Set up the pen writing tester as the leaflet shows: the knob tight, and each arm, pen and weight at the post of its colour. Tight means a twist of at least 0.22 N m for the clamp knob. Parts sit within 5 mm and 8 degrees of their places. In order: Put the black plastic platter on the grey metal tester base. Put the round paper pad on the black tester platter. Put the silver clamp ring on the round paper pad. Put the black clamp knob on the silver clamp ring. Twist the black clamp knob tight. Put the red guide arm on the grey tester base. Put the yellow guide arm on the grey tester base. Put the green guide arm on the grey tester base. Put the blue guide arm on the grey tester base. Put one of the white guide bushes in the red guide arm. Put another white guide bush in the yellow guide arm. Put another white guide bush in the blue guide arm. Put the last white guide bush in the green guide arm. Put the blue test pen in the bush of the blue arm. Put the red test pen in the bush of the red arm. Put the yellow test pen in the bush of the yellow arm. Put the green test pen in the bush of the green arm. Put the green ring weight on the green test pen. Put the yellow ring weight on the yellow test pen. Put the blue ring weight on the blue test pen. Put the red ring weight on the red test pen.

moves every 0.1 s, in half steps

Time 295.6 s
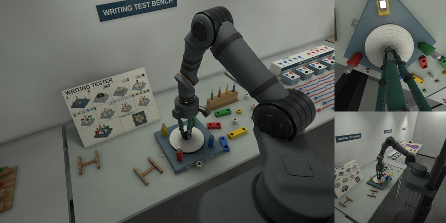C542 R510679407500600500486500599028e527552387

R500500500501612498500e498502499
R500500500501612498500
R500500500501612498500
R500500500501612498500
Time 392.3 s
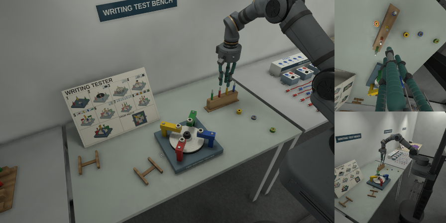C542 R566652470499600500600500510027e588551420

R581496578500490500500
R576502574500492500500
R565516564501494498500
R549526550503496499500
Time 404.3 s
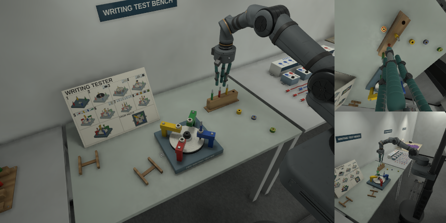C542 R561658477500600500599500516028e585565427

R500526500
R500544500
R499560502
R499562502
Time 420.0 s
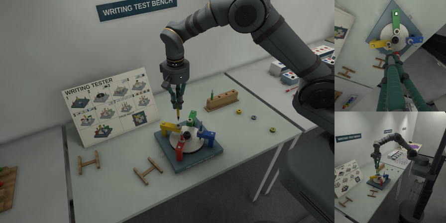C542 R500641411500600500596500529011e549543386

R499514497
R502508501
hold
hold
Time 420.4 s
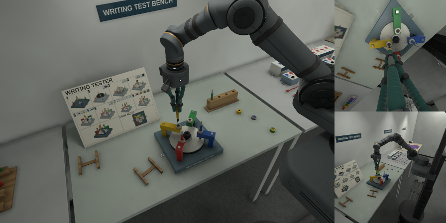C542 R500643411500600500596500528011e549544387

hold
R500510500
R500518500
R500524500
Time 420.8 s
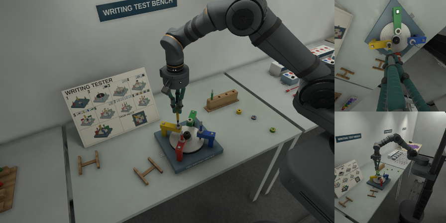C542 R500645410500600500596500529011e548545387

R500522500
R500522500
R500524500
R500532500
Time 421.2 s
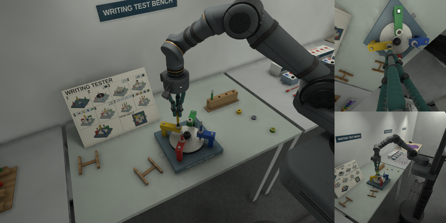C542 R500650411500600500596500528011e547547388

R498540499
R501550498e493528508
R501550498e495532509
R502538501e493526508
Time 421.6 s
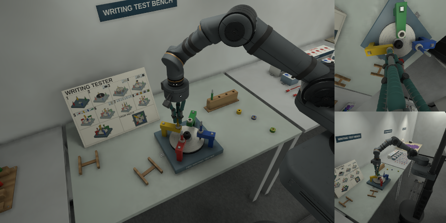C542 R500661410500600500596500529011e545553389

R499522502
R500514500
R500510500
R500506500
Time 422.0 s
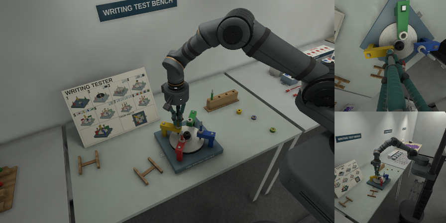C542 R500664410500600500596500529011e544555390

hold
hold
hold
R500500500500500500510
hold
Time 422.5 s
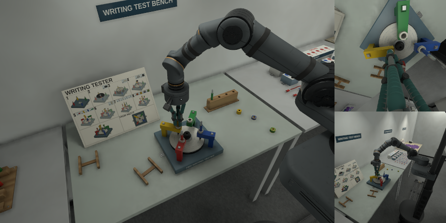C542 R500664410500600500596500528012e544556390

hold
hold
R500490500
R500472500
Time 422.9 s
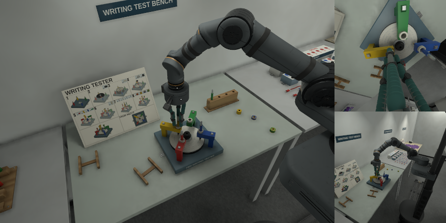C542 R500663410500600500596500528021e544555390

R500448500
R500426500
R506420506500500500507
R518432521
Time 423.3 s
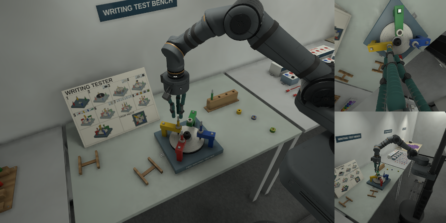C542 R501649411499600500596501529022e548547388

R535456541501498498500
R554480565501496498500
R564498579498494499500
R569508582498494499500
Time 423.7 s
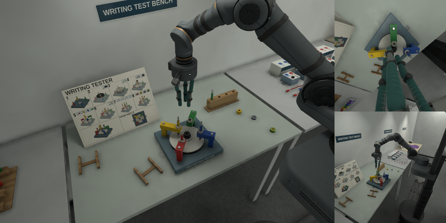C542 R511643423500600500595500531028e556544394

R568512580500496500500
R568514580500496500500
R567514582500494500500
R567514582500494500500
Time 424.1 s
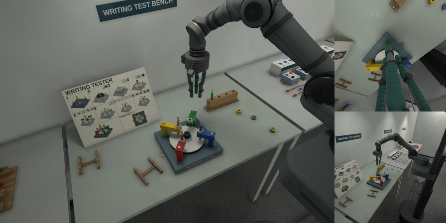C542 R525646441500600499594500535028e564547405

R567512582502496501500
R567512582503496499500
R568514580503494499500
R566518579500494500500
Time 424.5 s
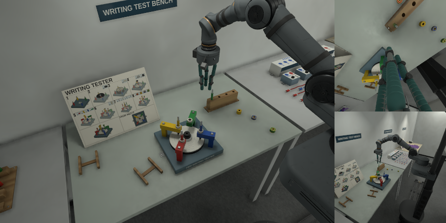C542 R539649459500600500592500539028e572553415

R560524573500496500500
R546534558
R528536535502498501500
R513530517
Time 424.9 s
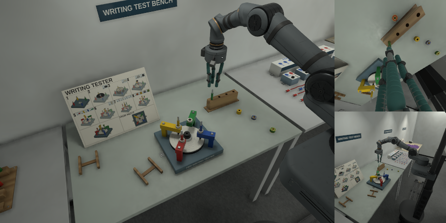C542 R550655471500600499591501541028e577562423

R504518508
R499510502
hold
hold
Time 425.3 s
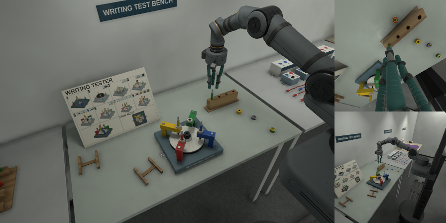C542 R550658472500600500591500541028e577564424

hold
R500518500
R500538500
R500556500
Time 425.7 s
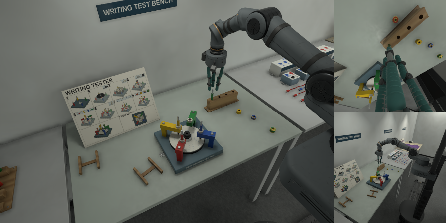C542 R550662472500600500591500541028e577566424

R498562499
R500556500
R499540502
R499520502
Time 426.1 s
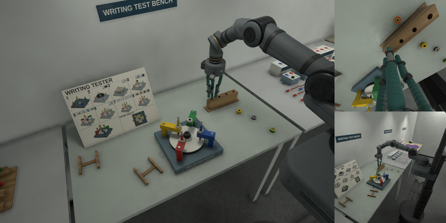C542 R550674472500600500591500541028e576573426

hold
hold
R500498500500500500481
hold
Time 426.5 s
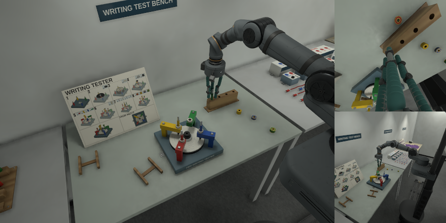C542 R550674472500600500591500541027e576574426

hold
hold
hold
hold
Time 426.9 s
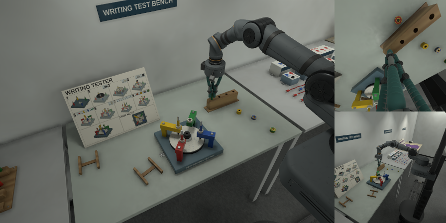C542 R550674472500600500591500541011e576574426

hold
R500500500500500500497
hold
hold
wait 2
